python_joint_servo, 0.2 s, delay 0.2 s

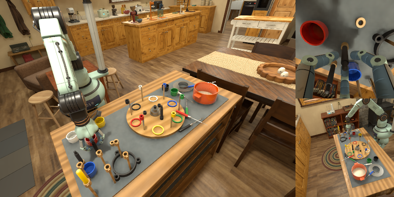R joints 15 33 97 2 42 -15, 493 -142 92, 0 -1 -100, 100 -4 0, 28, tips 0 -22 146, 19 11 146, -19 11 146. Torso joints 284. Base. Camera 973 -177 639, -62 49 -61, 65 75 -6
arm.servo_j([0.270, 0.580, 1.693, 0.042, 0.741, -0.262])
arm.gripper.move(0.028)
arm.move_thumb(0.000, -0.022, 0.146)
arm.move_index(0.019, 0.011, 0.146)
arm.move_middle(-0.019, 0.011, 0.146)
torso.move(0.284)
base.move(0.000, 0.000, 0.000)

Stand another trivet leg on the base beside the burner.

arm.gripper.move(0.018)
arm.move_thumb(0.000, -0.016, 0.146)
arm.move_index(0.014, 0.008, 0.146)
arm.move_middle(-0.014, 0.008, 0.146)
